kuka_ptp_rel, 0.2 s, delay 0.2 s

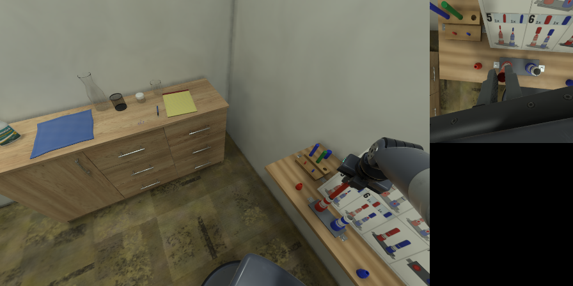R joints -3 15 104 -7 41 -163, 483 6 225, 34 -6 -94, -16 -99 0, 14. Torso joints 549. Base. Camera 4 199 732, 54 38 -75, 58 -81 0

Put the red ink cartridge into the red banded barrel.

PTP_REL {A1 0.02, A2 1.37, A3 1.11, A4 -0.37, A5 -2.46, A6 0.47}
GRIP(0.0)
